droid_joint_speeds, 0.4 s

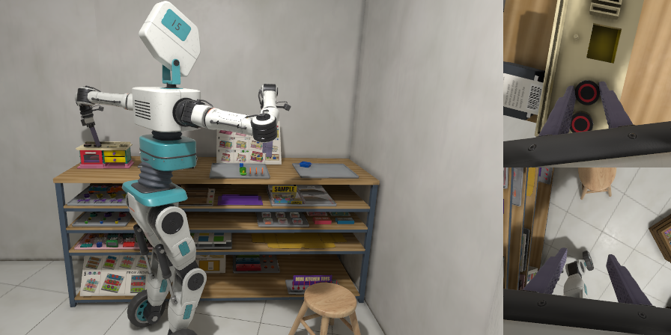R joints 72 72 -51 123 -83 111 -101, 352 -329 239, 0 0 -100, -48 -88 0, 70. L joints 82 139 -99 63 -65 81 -92, -65 739 141, 23 -5 -97, -22 -98 -1, 42. Torso joints 386. Base. Camera -630 -1460 565, 60 76 -26, 79 -62 2

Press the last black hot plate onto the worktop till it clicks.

[-0.01, 0.02, 0.00, 0.00, 0.00, -0.01, -0.02, 0.45, -0.05, 0.02, 0.06, 0.03, 0.02, 0.03, 0.02, 0.75, 0.000, 0.000, 0.000, 0.000]
